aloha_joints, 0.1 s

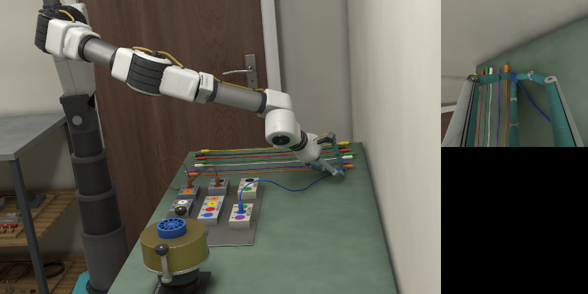R joints 71 43 -95 56 134 -28 120, 800 -303 13, 58 49 -64, -49 -41 -77, 12, tips 0 -16 199, 10 5 198, -10 3 198. Torso joints 458. Base. Camera 516 -1955 664, -3 95 -31, 99 0 -11
[1.243, 0.749, -1.656, 0.976, 2.332, -0.490, 2.101, 0.07, 0.000, -0.016, 0.199, 0.010, 0.005, 0.198, -0.010, 0.003, 0.198, 0.458, 0.000, 0.000, 0.000]

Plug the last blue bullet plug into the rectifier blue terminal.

[1.242, 0.747, -1.655, 0.974, 2.332, -0.491, 2.100, 0.00, 0.000, -0.017, 0.199, 0.003, 0.005, 0.197, -0.004, 0.003, 0.196, 0.458, 0.000, 0.000, 0.000]
